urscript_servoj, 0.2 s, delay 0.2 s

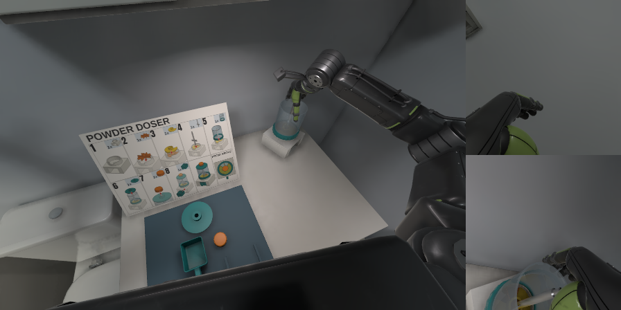R joints 70 57 -62 101 50 -82 55, 556 -319 1031, 0 -2 -100, 96 -27 1, 96, tips 7 -13 121, 25 107 124, 4 102 126, -13 100 122, -27 96 106. L joints -1 45 74 114 88 -55 58, 329 545 1349, 82 -55 17, -48 -81 -33, 96, tips 15 12 123, 21 -106 124, 4 -106 125, -13 -107 122, -28 -104 102. Torso joints 462. Base. Head -10 53. Camera 95 -13 1422, 59 -11 -80, -18 -98 0
servoj([1.2181, 0.9904, -1.0753, 1.7713, 0.8712, -1.4348, 0.9618]) # right
rq_move(0) # right
set_thumb([0.007, -0.013, 0.121]) # right
set_index([0.025, 0.107, 0.124]) # right
set_middle([0.004, 0.102, 0.126]) # right
set_ring([-0.013, 0.100, 0.122]) # right
set_little([-0.027, 0.096, 0.106]) # right
servoj([-0.0130, 0.7899, 1.2896, 1.9946, 1.5429, -0.9643, 1.0059]) # left
rq_move(0) # left
set_thumb([0.015, 0.012, 0.123]) # left
set_index([0.021, -0.106, 0.124]) # left
set_middle([0.004, -0.106, 0.125]) # left
set_ring([-0.013, -0.107, 0.122]) # left
set_little([-0.028, -0.104, 0.102]) # left
set_torso([0.462])
set_base([0.000, 0.000, 0.0000])
set_head([-0.1798, 0.9302])

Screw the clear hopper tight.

servoj([1.2612, 0.9996, -1.0446, 1.7614, 0.9428, -1.4478, 0.8646]) # right
set_thumb([0.009, -0.014, 0.121]) # right
set_index([0.024, 0.111, 0.122]) # right
set_middle([0.004, 0.110, 0.124]) # right
set_ring([-0.013, 0.109, 0.121]) # right
set_little([-0.027, 0.104, 0.102]) # right
servoj([-0.0134, 0.7890, 1.2909, 1.9959, 1.5432, -0.9649, 1.0060]) # left
set_base([0.000, 0.000, 0.0003])
